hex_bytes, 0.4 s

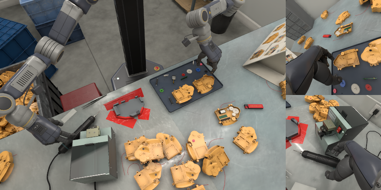R -338 657 234, 12 95 28, 73 10 -67, 57, tips 15 12 124, 23 84 125, 6 84 125, -10 40 65, -21 39 59. L 270 658 535, 0 100 1, -73 -1 68, 38, tips 15 -10 125, 16 -81 126, 6 -43 74, -10 -40 65, -21 -39 59. Base. Camera 738, -4 86 51, 100 4 0

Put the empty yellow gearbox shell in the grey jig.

8008008008008008005EB80080080080080080080080080080080080C80080080087B6429C87E980C6857AC80080080080F80080280080080080080D80C7FE7F4805800800800
